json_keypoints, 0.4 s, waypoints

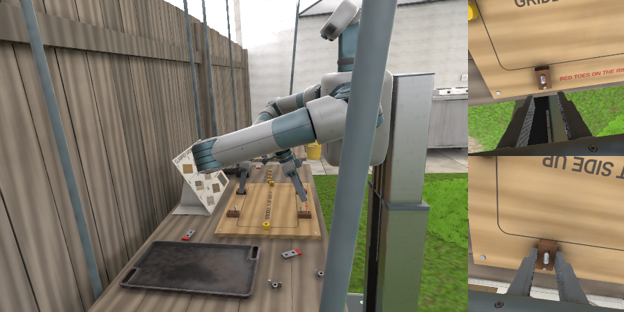R 492 -301 821, 22 0 -98, 0 100 0, 31. L 199 -64 891, -37 0 -93, 0 -100 0, 42. Base. Camera 252 1015 1372, 19 -94 -27, -98 -18 -8
{"right": {"points": [466.1, -301.1, 938.6, 492.1, -326.5, 821.5, 492.0, -275.6, 821.5]}, "left": {"points": [243.2, -64.1, 1002.1, 198.6, -95.1, 890.7, 198.4, -33.2, 890.8]}, "base": [0.0, 0.0, 0.000]}

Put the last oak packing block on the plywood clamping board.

{"right": {"points": [464.0, -296.4, 935.4, 489.9, -317.8, 818.3, 489.8, -274.8, 818.3]}, "left": {"points": [243.3, -63.9, 1002.1, 198.7, -94.9, 890.7, 198.5, -33.0, 890.7]}, "base": [-0.1, 0.1, 0.000]}
